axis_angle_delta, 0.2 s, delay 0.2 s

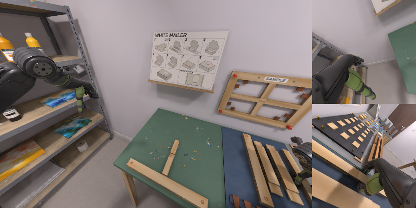R 338 -666 28, 0 0 -100, -40 -92 0, 35, tips 15 22 124, 24 72 125, 7 72 125, -10 40 66, -21 39 59. L 502 329 338, 1 0 -100, -100 0 -1, 96, tips 15 12 123, 21 -106 124, 4 -106 125, -13 -107 122, -28 -104 102. Base. Camera 111 3 591, 84 4 -54, 5 -100 0

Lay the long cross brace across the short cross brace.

right position: -0.1 0.1 0.1; rotation: 0.04 1.00 0.01 0.5; gripper: 2.6; thumb: 0.0 0.5 0.0; index: 0.0 -0.3 0.0; middle: 0.0 -0.5 0.0; ring: 0.0 0.0 0.0; little: 0.0 0.0 -0.1
left position: 0.0 0.0 0.0
